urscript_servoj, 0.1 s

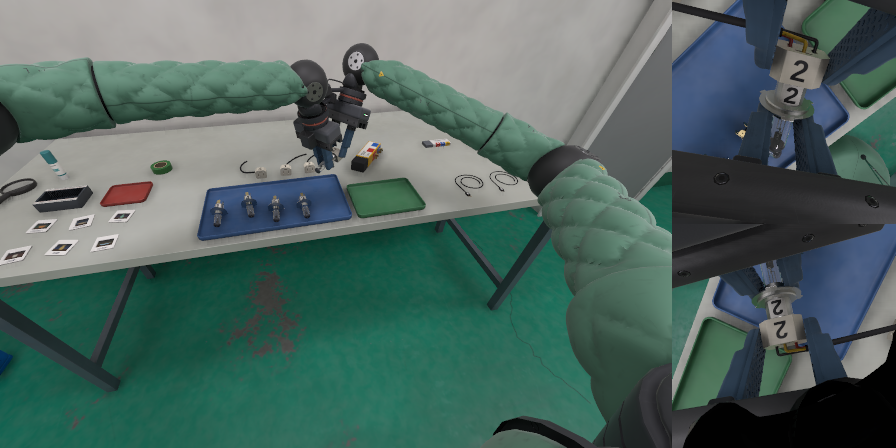R joints 76 44 -63 93 -76 100 108, 804 -206 145, -21 35 -91, 84 54 1, 34. L joints 100 16 -97 94 93 -72 23, 779 -167 128, 14 -19 -97, -82 -57 0, 19. Torso joints 537. Camera 145 -26 502, 71 -19 -68, -26 -97 0
servoj([1.3302, 0.7613, -1.1075, 1.6252, -1.3345, 1.7438, 1.8853]) # right
rq_move(175) # right
servoj([1.7471, 0.2756, -1.6931, 1.6422, 1.6296, -1.2605, 0.4004]) # left
rq_move(212) # left
set_torso([0.537])

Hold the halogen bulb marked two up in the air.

servoj([1.3176, 0.7499, -1.1002, 1.6134, -1.2922, 1.7507, 1.8618]) # right
rq_move(198) # right
servoj([1.7459, 0.2761, -1.6880, 1.6427, 1.6171, -1.2415, 0.4108]) # left
rq_move(255) # left
